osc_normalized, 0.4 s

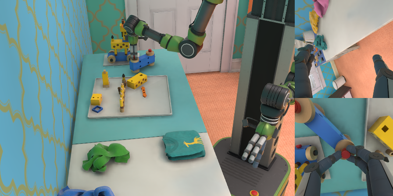R 110 -706 107, 1 1 -100, 78 63 1, 7, tips 0 -11 143, 12 14 145, -12 12 145. L 600 222 177, 75 0 -66, -66 0 -75, 126, tips 0 75 145, 12 -74 147, -12 -74 147. Base. Camera 1478 479 1029, -65 -52 -56, -61 79 -4

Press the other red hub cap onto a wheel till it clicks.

[0.005, -0.005, 0.043, 0.000, 0.000, 0.000, 0.82, 0.000, -0.154, 0.071, 0.000, 0.122, 0.042, 0.000, 0.124, 0.047, 0.001, -0.006, 0.001, 0.000, 0.000, 0.000, -1.00, 0.000, 0.000, 0.000, 0.000, 0.000, 0.000, 0.000, 0.000, 0.000, 0.000, 0.000, 0.000]
